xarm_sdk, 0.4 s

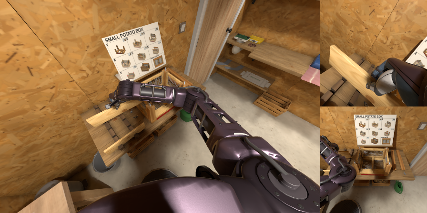R 486 147 299, -6 19 -98, 85 53 5, 5, tips 15 30 104, 18 49 106, 3 47 105, -10 45 102, -23 43 92. Base. Head -11 54. Camera 123 -14 754, 57 -12 -81, -20 -98 0
arm.set_servo_cartesian([486.5, 147.0, 299.1, 177.1, -11.1, 122.3])
arm.set_gripper_position(57)
arm.move_thumb(14.8, 29.9, 104.0)
arm.move_index(17.9, 48.6, 106.2)
arm.move_middle(2.8, 47.1, 104.8)
arm.move_ring(-10.4, 45.4, 101.9)
arm.move_little(-22.9, 43.2, 91.5)
base.move(0.0, 0.0, 0.0)
head.move(-11.4, 54.4)

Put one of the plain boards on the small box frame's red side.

arm.set_servo_cartesian([534.1, 54.3, 333.1, 165.3, -5.4, 135.0])
arm.set_gripper_position(0)
arm.move_thumb(16.4, 63.2, 85.6)
arm.move_index(15.9, 25.2, 94.2)
arm.move_middle(3.7, 38.7, 100.7)
arm.move_ring(-10.0, 42.4, 100.6)
arm.move_little(-22.5, 42.5, 91.3)
